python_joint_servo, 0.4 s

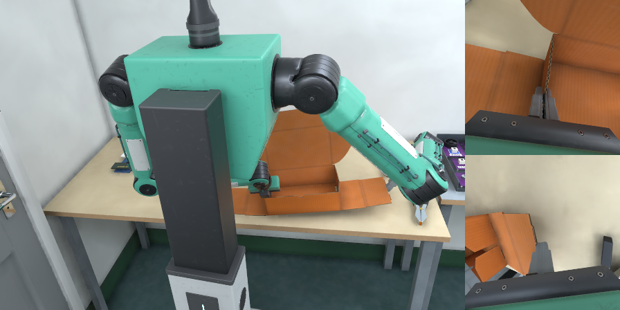R joints 10 43 -8 70 74 -90 -20, 480 -482 58, -8 52 -85, 13 -84 -52, 0. L joints 13 11 -74 98 -19 -81 87, 399 -47 37, 59 -1 -81, 15 -98 12, 3. Torso joints 824. Base. Camera -790 -344 925, 82 29 -50, 29 -95 -9
right.servo_j([0.170, 0.749, -0.134, 1.217, 1.296, -1.573, -0.347])
right.gripper.move(0.000)
left.servo_j([0.234, 0.200, -1.291, 1.711, -0.327, -1.407, 1.527])
left.gripper.move(0.003)
torso.move(0.824)
base.move(0.000, 0.000, 0.000)

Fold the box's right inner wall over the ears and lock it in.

right.servo_j([0.162, 0.748, -0.098, 1.251, 1.387, -1.646, -0.320])
left.servo_j([0.242, 0.169, -1.299, 1.681, -0.335, -1.454, 1.502])
left.gripper.move(0.000)
